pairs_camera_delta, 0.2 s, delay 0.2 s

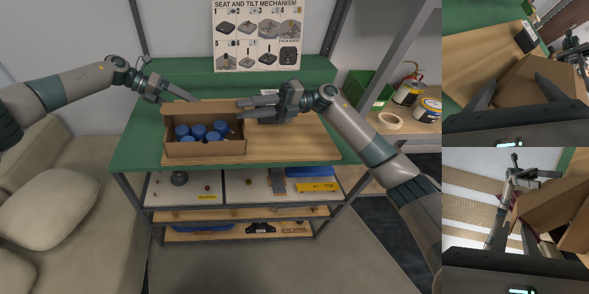R 55 -107 581, -98 15 -11, 0 62 79, 30. L -110 -141 739, 82 36 43, 51 -16 -84, 102. Base. Camera 548, -1 -69 -72

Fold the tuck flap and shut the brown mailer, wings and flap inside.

R: position x=+8 y=-2 z=-2 rotation rx=-3.7 ry=+0.1 rz=+0.0 | L: position x=+0 y=+0 z=+0 rotation rx=+0.0 ry=+0.0 rz=+0.1
